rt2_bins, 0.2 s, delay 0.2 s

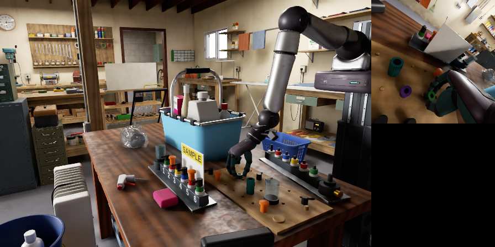R 587 -51 28, 0 0 -100, 93 -36 0, 20, tips 15 28 124, 24 62 126, 6 64 125, -9 40 65, -21 39 59. Base. Camera 1165 652 435, -44 -87 -22, -89 45 -3

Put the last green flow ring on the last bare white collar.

0 126 128 142 128 128 127 248 128 129 128 128 128 128 128 127 128 128 128 126 129 128 126 128 128 128
